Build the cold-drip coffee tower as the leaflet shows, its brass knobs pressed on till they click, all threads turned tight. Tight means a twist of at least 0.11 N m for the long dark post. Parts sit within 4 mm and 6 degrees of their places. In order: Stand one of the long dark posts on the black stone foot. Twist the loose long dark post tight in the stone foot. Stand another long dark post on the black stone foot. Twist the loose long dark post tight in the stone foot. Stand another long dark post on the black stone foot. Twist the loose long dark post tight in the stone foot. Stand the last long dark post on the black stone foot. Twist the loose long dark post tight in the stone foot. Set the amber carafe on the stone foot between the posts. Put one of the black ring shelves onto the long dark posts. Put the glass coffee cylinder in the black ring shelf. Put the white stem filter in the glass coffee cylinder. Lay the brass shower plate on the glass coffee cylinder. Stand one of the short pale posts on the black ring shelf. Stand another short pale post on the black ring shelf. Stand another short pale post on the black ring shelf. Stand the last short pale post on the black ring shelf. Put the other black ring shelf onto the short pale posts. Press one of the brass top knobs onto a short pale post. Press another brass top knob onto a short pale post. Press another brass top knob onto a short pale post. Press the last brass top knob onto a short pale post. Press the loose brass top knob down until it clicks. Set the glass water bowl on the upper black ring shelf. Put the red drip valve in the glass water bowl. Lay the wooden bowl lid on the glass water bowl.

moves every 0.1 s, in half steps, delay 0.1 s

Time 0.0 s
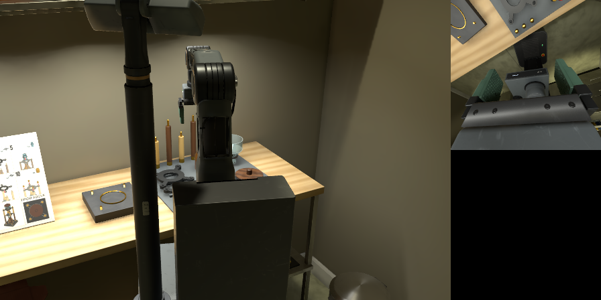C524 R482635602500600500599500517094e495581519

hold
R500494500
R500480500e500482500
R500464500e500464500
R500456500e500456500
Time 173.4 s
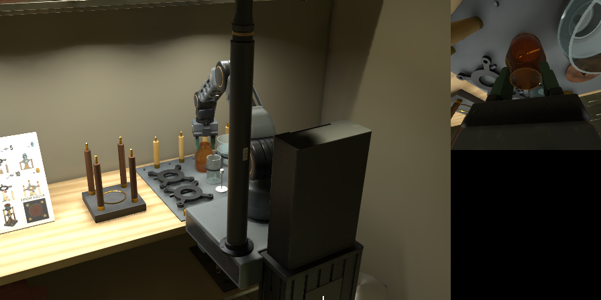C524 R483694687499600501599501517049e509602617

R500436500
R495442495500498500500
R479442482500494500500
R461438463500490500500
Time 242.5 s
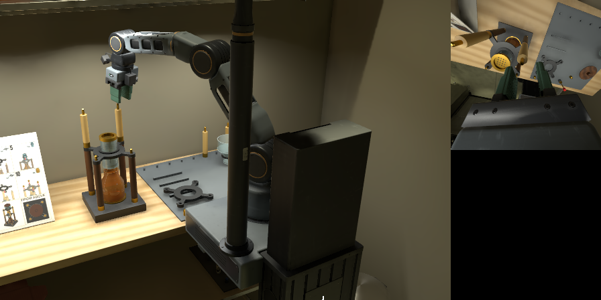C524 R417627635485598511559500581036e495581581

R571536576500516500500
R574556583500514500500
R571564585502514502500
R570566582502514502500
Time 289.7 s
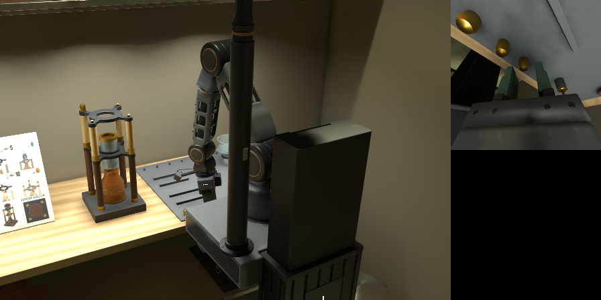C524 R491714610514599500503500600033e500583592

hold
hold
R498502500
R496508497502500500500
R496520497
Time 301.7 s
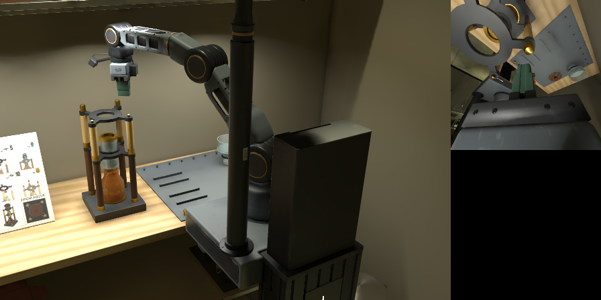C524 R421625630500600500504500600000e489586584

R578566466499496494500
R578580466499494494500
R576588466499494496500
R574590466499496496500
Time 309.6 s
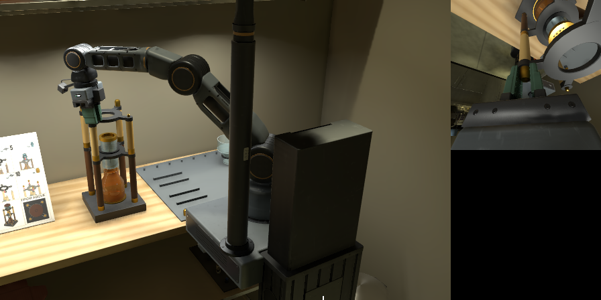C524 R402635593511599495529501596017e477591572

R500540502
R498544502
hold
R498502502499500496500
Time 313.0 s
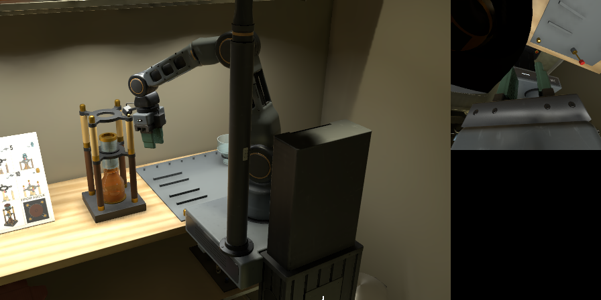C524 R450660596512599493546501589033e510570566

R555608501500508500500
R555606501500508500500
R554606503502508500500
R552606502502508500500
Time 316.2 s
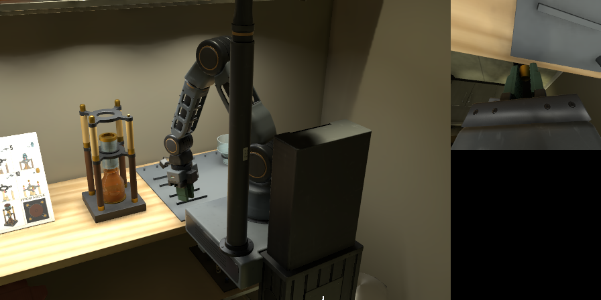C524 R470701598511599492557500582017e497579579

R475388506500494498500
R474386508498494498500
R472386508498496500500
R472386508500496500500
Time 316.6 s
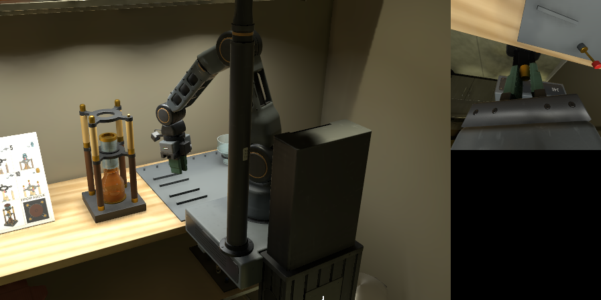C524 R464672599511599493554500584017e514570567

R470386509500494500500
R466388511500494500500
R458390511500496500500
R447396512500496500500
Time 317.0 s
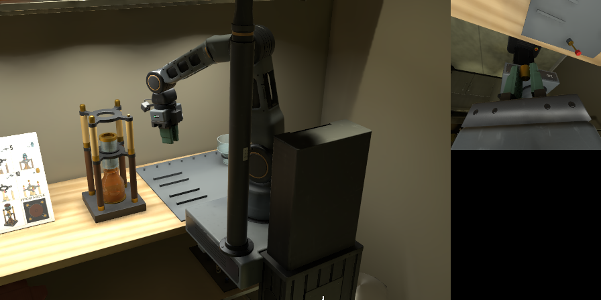C524 R457647601511599493551500586017e519568563

R433408515498494498500
R420422521498494498500
R407446525500494500500
R405472523
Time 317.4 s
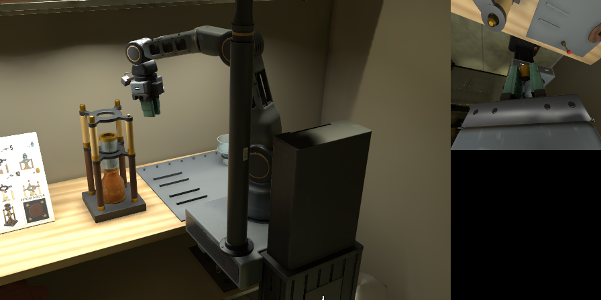C524 R443630604512599493547500588017e512570566

R422496518500496502500
R445512513
R472512508
hold
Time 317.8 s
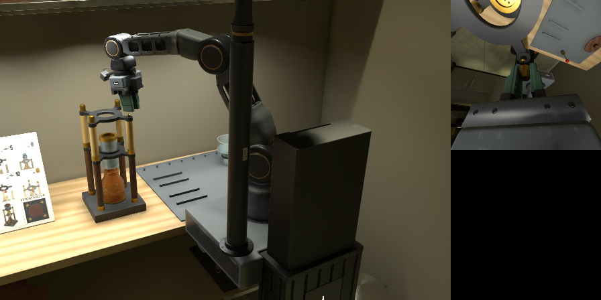C524 R428629607512599493545501589017e498576572

hold
hold
hold
R498504502
R498508502
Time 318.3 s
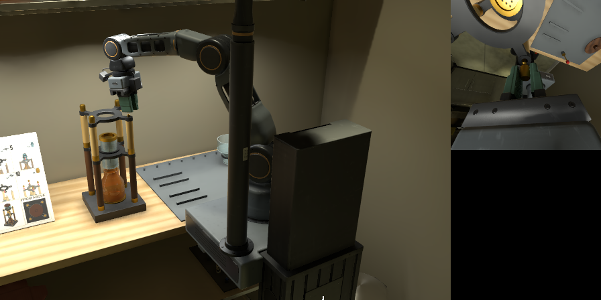C524 R428630607512599493545501589017e497577573

R498510502
R500510500
R500512500
R500512500
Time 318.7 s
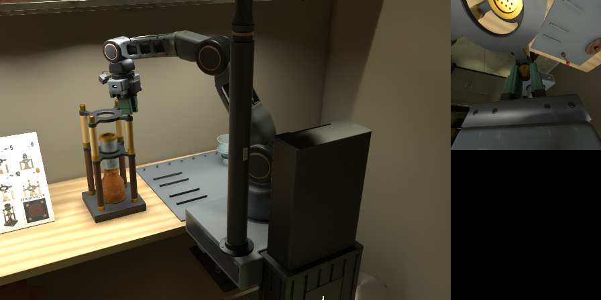C524 R427632607512599493545501589017e497577573

R500512500
R500510500
R500512500
R500516500500500498500
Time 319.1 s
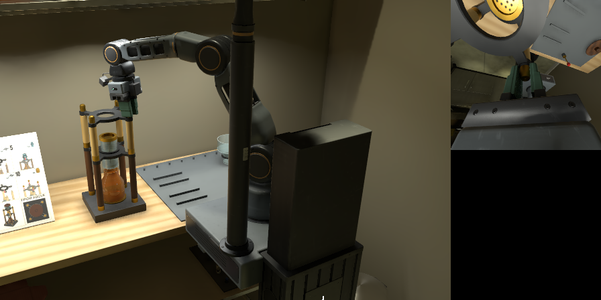C524 R427634607511599494545501589017e497577573

R500520500
R500526500
R500530500
R500530500
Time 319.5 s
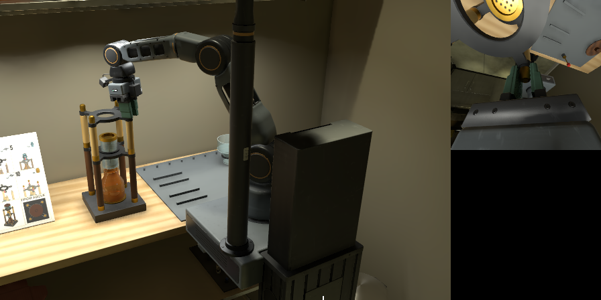C524 R427635607511599494545500589017e497577573

R500534502
R500538502
R500542502
R495502503500500500500
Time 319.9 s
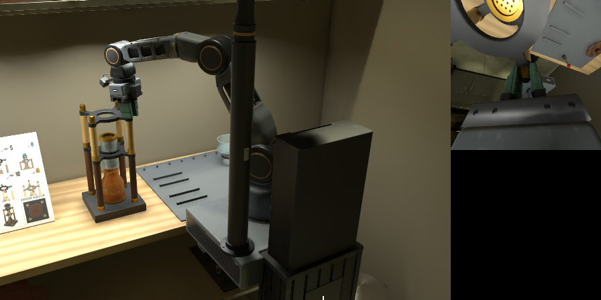C524 R427635607510599495545500589017e497577573

R498502502498500498500
hold
hold
hold
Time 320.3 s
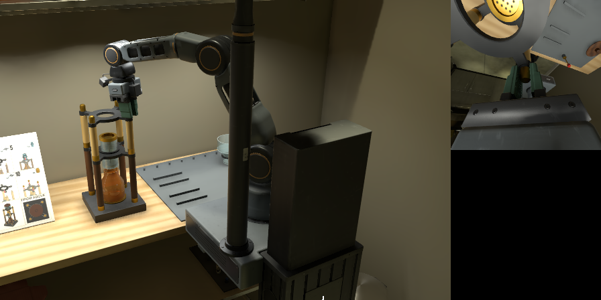C524 R427635607510599494545501589017e497577573

hold
R500500500
hold
hold
hold
hold
R500500500500500500516
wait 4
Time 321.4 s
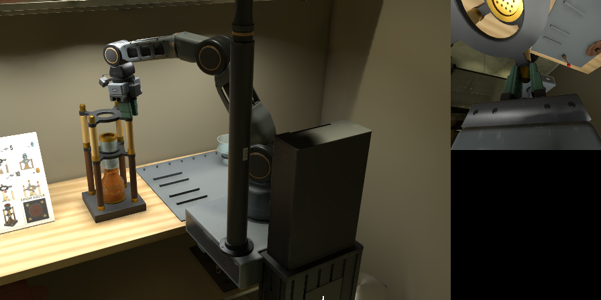C524 R427635607511599494545501589023e497577573

hold
hold
hold
R500488502503500505500
R497478504506500511500
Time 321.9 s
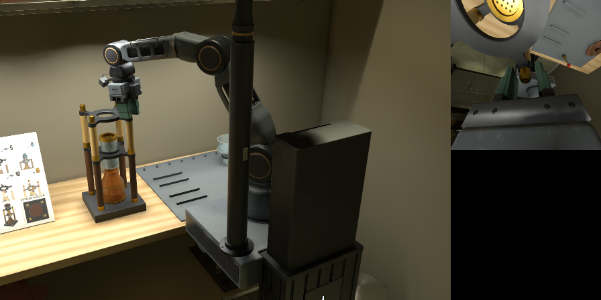C524 R427634607510599494545500589033e498576572

R498474502508500513500
R498476502508500513467
R498486502
hold
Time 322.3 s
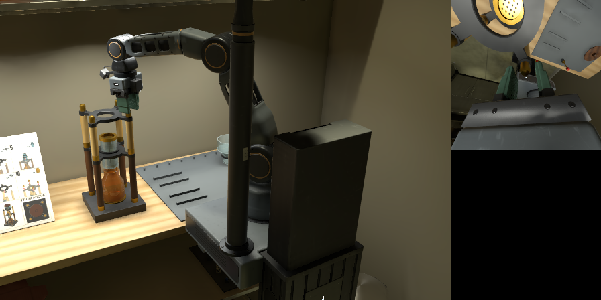C524 R426629608501600499545500589033e501574570

hold
R500500500
hold
hold
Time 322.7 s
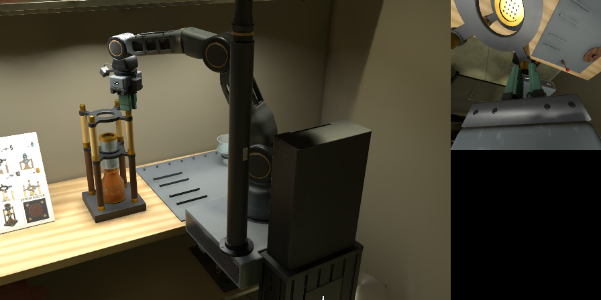C524 R426629608501600500545500589005e502574570

hold
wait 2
R500502500
R500506500
R500510500
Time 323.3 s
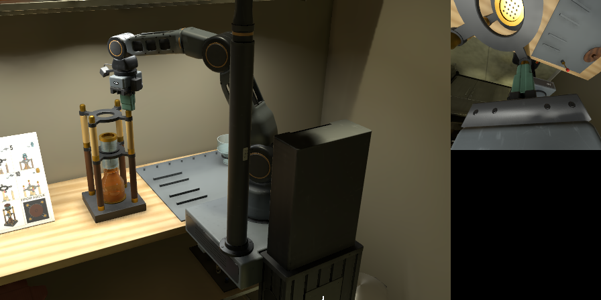C524 R426629608501600500545500589000e501574570

R500514500
R500518500
R500524500
R500528502
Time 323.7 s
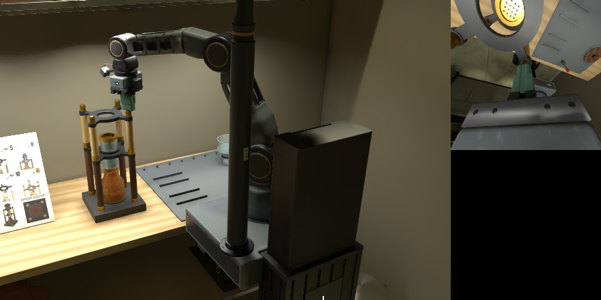C524 R426629608500600500545500589000e502574570

R500530502
R500534502
R500538502
R500544502
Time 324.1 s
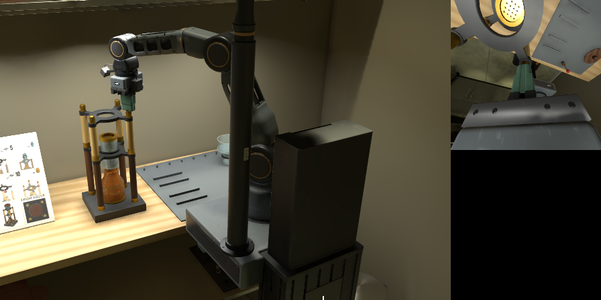C524 R426629608499600501545500589000e502574570

R495502503500500500500
R498502502498500498500
hold
R502502498500500498500
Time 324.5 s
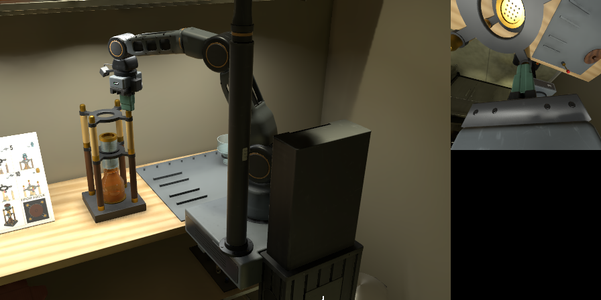C524 R426629608499600500545500589000e502574570

hold
hold
R500500500
R493488503
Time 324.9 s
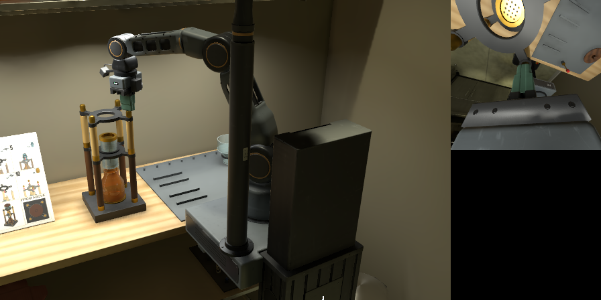C524 R426629608500600500545500589000e502574570

R481474507502498502500
R453468515503498507500
R423472522504498511500
R400484528506496513500
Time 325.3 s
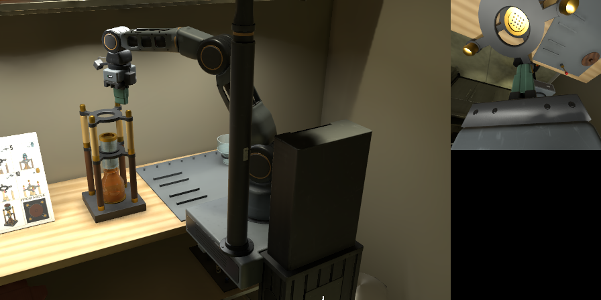C524 R416623611495600502544500590000e494578573

R391496533508496515500
R396512532509496518500
R406526527508496515500
R434530520504498511500
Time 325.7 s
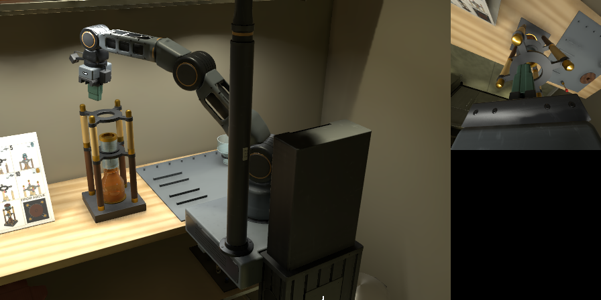C524 R394625617484598507541500591000e477594580

R462528512503498507500
R485514506
hold
hold
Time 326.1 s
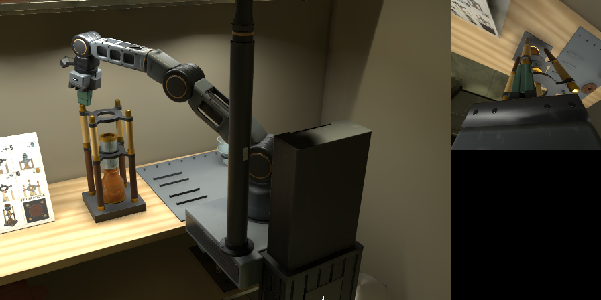C524 R388629619481598508540500592000e473599581

hold
R500504500
R500508500
R500510500
R500514500
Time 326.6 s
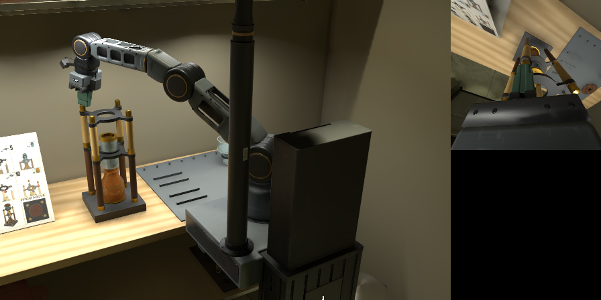C524 R389629619481598509540500592000e474598581

R500518500
R500522500
R500526502
R498528502
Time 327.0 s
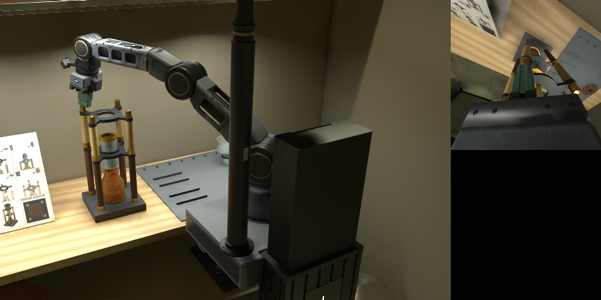C524 R389630618480598509540500592000e475597581

R498532502
R498538502
R498542502
R498546502
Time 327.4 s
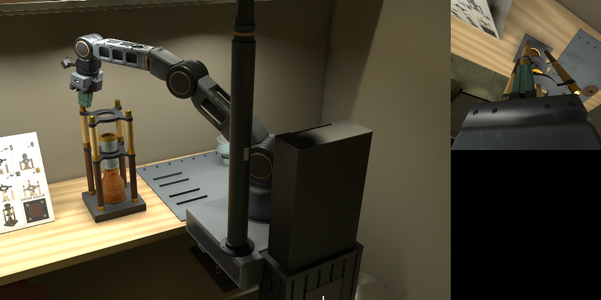C524 R389630618478597510540500592000e475596580

R498550502
R498554502
R495504503500500500500
hold
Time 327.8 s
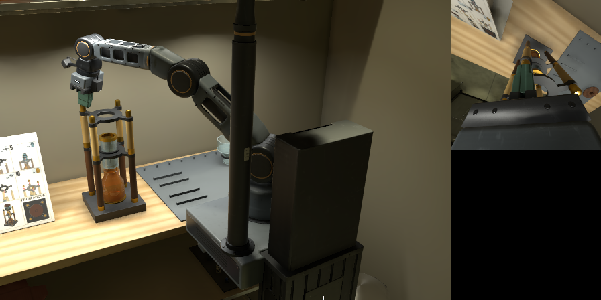C524 R389630618477597510540500592000e476595580

hold
hold
hold
hold
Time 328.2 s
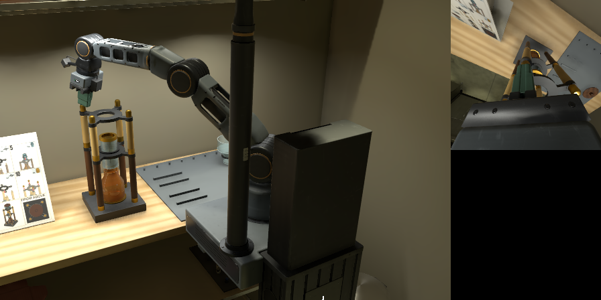C524 R388629619477597510540500592000e476595580

R500504500
R500502500498500498532
hold
hold
hold
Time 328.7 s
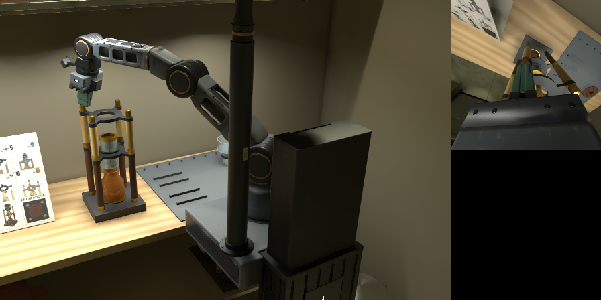C524 R388629619477597510540500592000e476596580

hold
hold
hold
R500498500
